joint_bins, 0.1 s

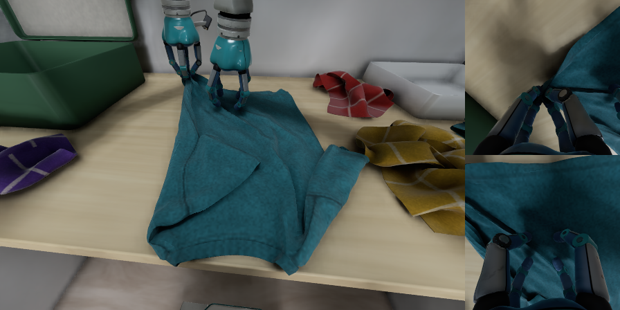R joints 84 4 -69 46 -104 78 12, 550 52 834, 10 10 -99, -71 -69 -14, 51, tips 0 -32 123, 32 0 123, 0 33 124, -32 0 123. L joints 80 23 -63 42 -108 86 -47, 634 175 859, 9 5 -100, 18 -98 -3, 0, tips 0 8 124, 7 0 127, 0 -6 124, -8 0 121. Torso joints 403. Base. Head 5 42. Camera 161 8 1001, 74 7 -67, 9 -100 0

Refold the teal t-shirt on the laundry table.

129 134 128 138 129 133 132 86 128 131 127 123 128 127 128 123 127 133 128 127 130 126 126 129 126 128 132 0 128 128 128 128 128 128 128 128 128 128 128 128 128 128 128 128 128 128
